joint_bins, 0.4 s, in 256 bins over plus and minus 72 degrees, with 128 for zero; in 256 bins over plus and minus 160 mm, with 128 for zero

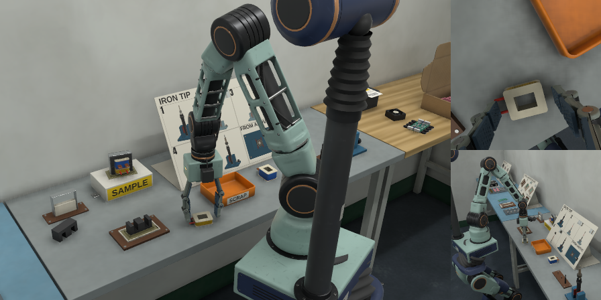R joints -24 22 -38 135 28 30 0, 355 -64 833, 0 0 -100, -60 -80 0, 74. Torso joints 303. Camera -348 885 1675, 49 -73 -48, -82 -57 3

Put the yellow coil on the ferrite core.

128 128 128 128 128 128 128 72 128
